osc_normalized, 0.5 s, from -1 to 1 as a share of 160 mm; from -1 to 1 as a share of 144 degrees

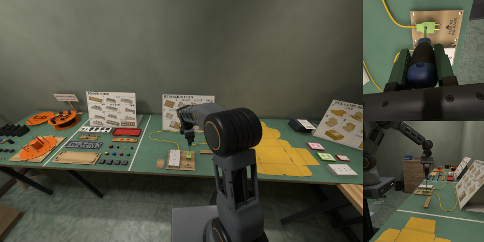R 498 83 197, 0 -18 -98, -100 -5 1, 31. Base. Camera 24 162 745, 75 -4 -65, -6 -100 0

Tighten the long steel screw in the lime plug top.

[-0.003, -0.003, 0.000, -0.001, -0.002, -0.444, 0.53, 0.000, 0.000, 0.000]
